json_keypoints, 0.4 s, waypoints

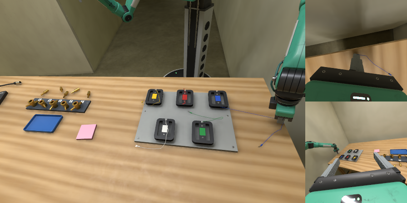R 575 -232 405, 40 90 -16, 90 -42 -15, 110. L 449 778 26, -14 21 -97, 96 25 -9, 0. Camera 1005 723 586, -40 -55 -74, -71 70 -13
{"right": {"points": [527.4, -340.1, 423.2, 516.7, -204.3, 414.1, 633.2, -258.7, 395.0]}, "left": {"points": [465.7, 753.7, 142.0, 458.4, 780.9, 24.9, 439.1, 775.9, 26.6]}}

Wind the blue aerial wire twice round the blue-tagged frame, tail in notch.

{"right": {"points": [527.4, -340.2, 423.3, 516.6, -204.4, 414.3, 633.2, -258.7, 395.1]}, "left": {"points": [408.3, 710.3, 139.8, 378.9, 732.2, 25.1, 363.0, 720.6, 28.7]}}
